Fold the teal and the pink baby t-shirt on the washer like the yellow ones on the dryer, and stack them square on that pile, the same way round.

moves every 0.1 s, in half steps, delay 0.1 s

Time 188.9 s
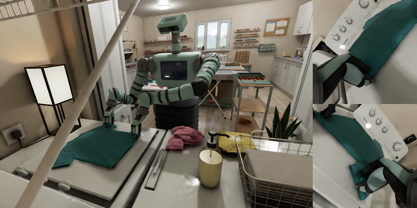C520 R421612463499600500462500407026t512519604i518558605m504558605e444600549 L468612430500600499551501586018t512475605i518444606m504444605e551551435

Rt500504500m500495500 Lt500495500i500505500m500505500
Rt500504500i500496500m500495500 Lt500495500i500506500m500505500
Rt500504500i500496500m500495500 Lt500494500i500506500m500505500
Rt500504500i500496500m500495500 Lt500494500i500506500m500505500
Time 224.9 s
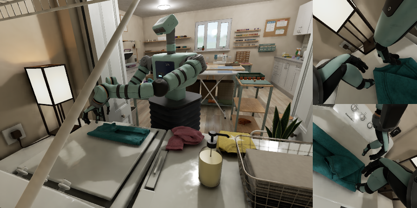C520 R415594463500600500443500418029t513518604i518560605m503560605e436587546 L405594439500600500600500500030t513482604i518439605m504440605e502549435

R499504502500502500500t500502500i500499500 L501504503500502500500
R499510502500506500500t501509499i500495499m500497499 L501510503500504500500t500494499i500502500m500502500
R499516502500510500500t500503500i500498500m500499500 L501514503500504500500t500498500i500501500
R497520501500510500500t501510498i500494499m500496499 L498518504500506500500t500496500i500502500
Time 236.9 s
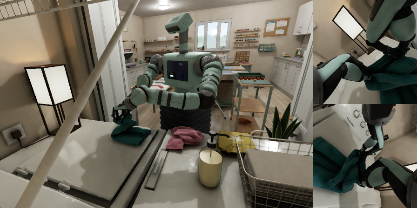C520 R456586447473596510427487433000t511530605i517541605m502543607e462580523 L449587426473596510595528487000t512467606i519456606m505455606e552560411

hold
hold
hold
hold
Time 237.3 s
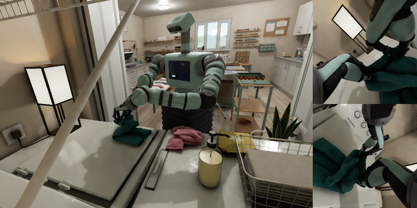C520 R454587447475596510427488433000t511530605i517541605m502543607e463580523 L447588426475596510596526487000t512467606i519456606m505455606e553560411

hold
hold
hold
hold
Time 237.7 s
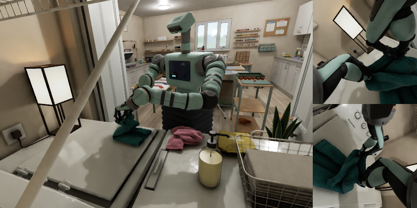C520 R457586446474596510427487433000t511530605i517541605m502543607e464580522 L450587425474596510595527487000t512467606i519456606m505455606e555560411

hold
hold
hold
R512498497501500503500 L512498497501500503500
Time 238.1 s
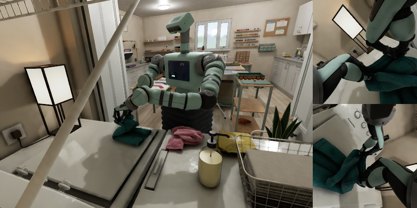C520 R456587447474596510427487433000t511530605i517541605m502543607e464580522 L448587426474596510595527487000t512467606i519456606m505455606e554560411

R517500493502500505500 L517500493502500505500
R521502488503500508500 L519502489503500508500
R524504487502500510500 L521504488502500510500
R527506486504500511500 L526506488504500511500
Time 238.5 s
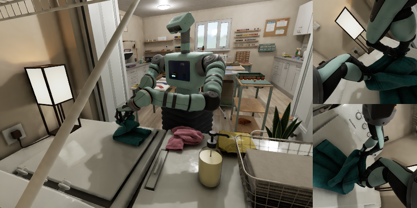C520 R459587445471595511427486433000t511530605i517541605m502543607e466579520 L451588424471595511594531488000t512467606i519456606m505455606e558561410

R529510485506500512500 L528508489506500512500
R533512487506500512500 L528512487505500513500
R533514487504500511500 L528514487505500513500
R532516489503500512500e516492481 L529516490505500513500
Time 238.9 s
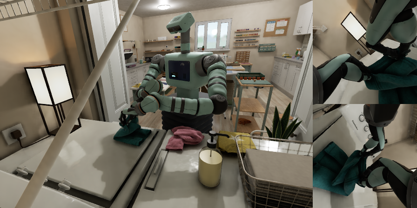C520 R465590441463592515429482432000t511530605i517541605m502543607e471579516 L457590421462592514591539489000t512467606i519456606m505456606e567566409

R532518489505500513500e510486480 L530518492505500513500
R529520490505500513500e508484479 L528520491505500513500
R528524491506500512500e508482479 L528524491506500512500
R527524495506500512500e507482481 L525524494506500512500
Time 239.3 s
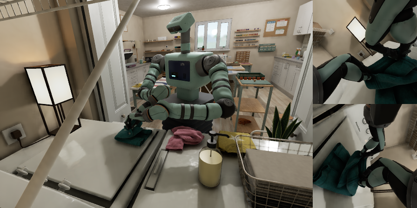C520 R471594438454587518431477432000t511530605i517541605m502543607e474577511 L463595418453587518587549490000t512467606i519456606m505456606e576572411

R522522495504500511500e509482482 L522524495504500511500
R520522496503500508500e510486483 L519522498502500510500
R517520497503500508500e512486484 L516520499503500508500
R514518498503498508500e509488486 L512518497503500508500
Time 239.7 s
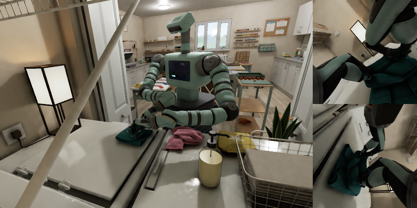C520 R476600436447582521433474431000t511530605i517541605m502543607e477574507 L468600416446582520582556492000t512467606i519456606m505456606e582577415

R512512499502498505500e508490488 L510512498502500505500
R506506501e503494493 L506506501501500503500
hold
hold
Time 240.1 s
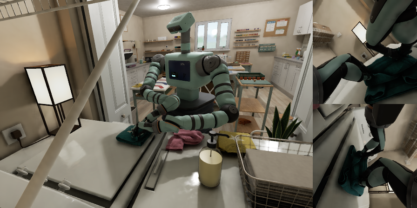C520 R478604436443579523434472430000t511530605i517541605m502543607e478572505 L470604415443579522580560493000t512467606i519456606m505456606e584581418

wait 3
R500498504
hold
hold
R497488505 L497488505
R492478507499502497500e487492500 L493480505499500497500
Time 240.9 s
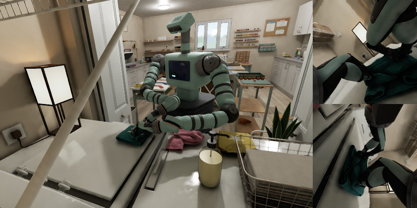C520 R478604436443579522434472430000t511530605i517541605m502543607e478572505 L470604415443579522580560493000t512467606i519456606m505456606e584581418

R489474508497502496500e480486499 L490476506498500495500
R490472506497500496500e480486499 L490472506498500495500
R488470507498500495500e478484500 L488468507497500496500
R487470509498500495500e475482501 L487468509498500495500
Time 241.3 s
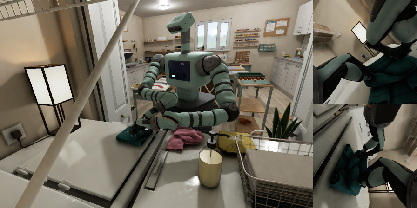C520 R476599437445581522433473431000t511530605i517541605m502543607e475571506 L468599416445581521582557492000t512467606i519456606m505456606e582577415

R484468510498500495500e476484504 L486468511498500495500
R482466509498500495500 L482466509498500495500
R480466510498500495500 L482464509496500494500
R479466512496502494500 L480464510496500494500
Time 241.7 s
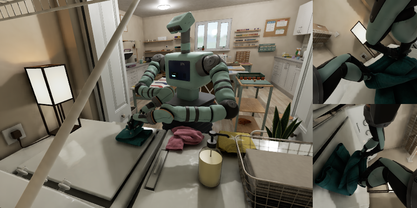C520 R473593438448583520432475431000t511530605i517541605m502543607e470568507 L465593417449583520584554492000t512467606i519456606m505456606e579572411

R476462513496502494500 L476462513497500492500
R475458515497500492500 L475458515496500489500
R473458516497500492500e472490511 L473456514495500491500
R470458517495500491500 L471458515495500491500
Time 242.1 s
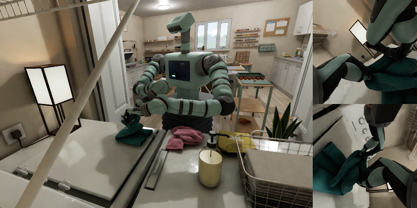C520 R468585440454587519431477432000t511530605i517541605m502543607e466568510 L460585419454587518587548491000t512467606i519456606m505456606e572566408

R468462516495500491500 L467462518496500489500
R465470517495500491500 L465470518496500489500
R462482519497500492500 L462482519496500494500
R457494521 L457494520497500496500
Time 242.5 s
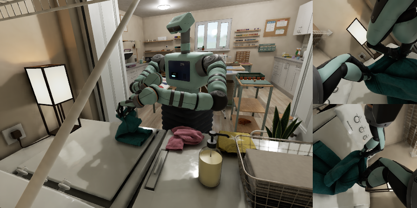C520 R461578443460590516429480432000t511530605i517541605m502543607e460566513 L453578422461591515591541489000t512467606i519456606m505456606e563559407

R451504523 L452506521
R449512522 L449512522
R459516520e465484532 L459514520
R475516515 L475516515
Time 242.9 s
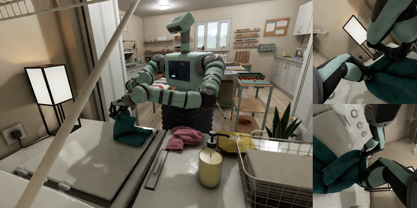C520 R450579447461591515429481432000t511530605i517541605m502543607e451564520 L442580426463592515591539489000t512467606i519456606m505456606e552558411

R496516505502500505500 L496516505503500508500
R517520497505500513500 L517518497505500513500
R532520489506500516500 L532522489506498516500
R540520486506500516500 L538522485506500516500
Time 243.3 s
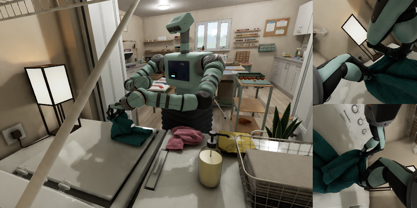C520 R448584448457589517430479432000t511530605i517541605m502543607e450564522 L440584427458589516589544489000t512467606i519456606m505456606e552562413

R539520488507500514500 L537520487506500516500
R534520490505500513500 L536520490507500514500
R531518491505500513500 L532518493505500513500
R530516492505500513500 L530516492505500513500
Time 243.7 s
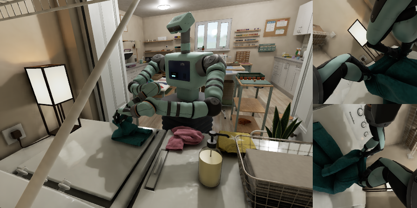C520 R456589445448583521432475431000t511530605i517541605m502543607e457567516 L447589424448583520584554492000t512467606i519456606m505456606e562570413

R530516492504500511500e526502479 L530514492506500512500
R530514492504500511500 L528514491504500511500
R528512491504500511500 L526512492504500511500
R526510492504500511500 L525512494504500511500
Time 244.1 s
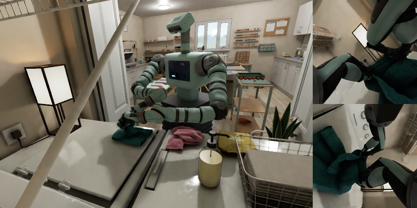C520 R462593442440577524435471430000t511530605i517541605m502543607e464569512 L454593421441577523578562494000t512467606i519456606m505456606e570576415

R525510494503500508500 L524510496503500508500
R522508495503500508500 L522508495503500508500
R520506496503498508500 L520506496503500508500
R517504497502498505500 L517506497502500505500
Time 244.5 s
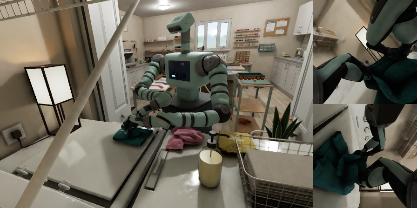C520 R467595440435571526437468429000t511530605i517541605m502543607e470571508 L459595419435572525574568496000t512467606i519456606m505456606e575582419

R511502501 L512502499501500503500
L504498502
hold
hold
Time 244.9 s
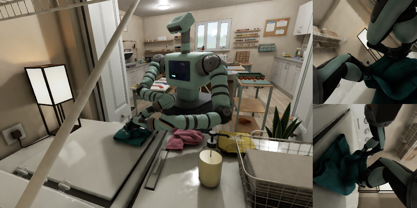C520 R470596439433569526438467428000t511530605i517541605m502543607e473571507 L461597418433570526572570497000t512467606i519456606m505456606e577585421

R501498503499502502500e499490493 L501498503501500503500i497518492
R504498502501502503500t503519492i500492496m501496496e500488491 L504498502t502481492i498511495m499503497
R504498500t502502497i501507500m501509499e502490492 L506498501501500503500t501500498i499495499m499492499
R506498501501500503500t502488499i501518500m501516499e502490492 L506496501t501514499i499483500m499484500
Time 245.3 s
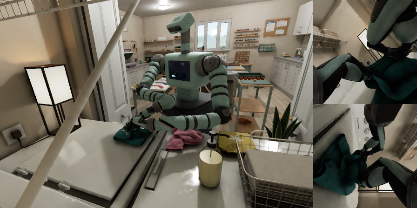C520 R470597439432569527438467429000t511530605i517542605m502543607e473570506 L461597418433569526571570497000t512467606i518457606m504456605e577585422

R508498502t501484500i500519500m501514499e502490492 L506496501501500503500t501518499i499481499m500485500
R508498502t500485501i500516500m501513500e503492493 L507498499m500488500
R508498502500500500500t500493500i500507500m500507500e503490493 L507500499499502502500t500507500i500494500m500495500
R508498502t500498500i500502500e504490491 L509500500
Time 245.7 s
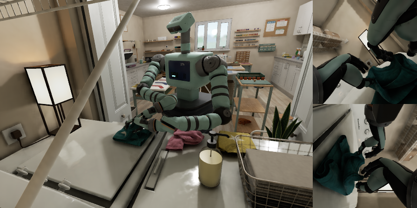C520 R471597439432568527438467429029t513518604i518561606m504559605e473569505 L463597418431568526570572498030t513482604i517439605m504439605e578587423

R512500499i500499500e505490489 L512500499499500497500
R516502499499500497500e507488490 L515500496
R519502498498500495500e508488488 L518500495497500496500
R520500496498500495500e508486488 L520500496498500495500
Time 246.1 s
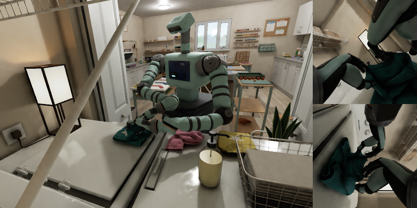C520 R474598438432568527438467429034t513516604i518562605m503563605e475567503 L465598417432568527570571497034t513484605i518437606m504437605e580587423

R518500495498500495500e511488487 L519502498498500495500
R518500495498500495500e508486488 L518500495498500495500
R517498497495500491500e503484488 L517498497497500492500
R514496498494500488500e499484493 L515496496496500489500
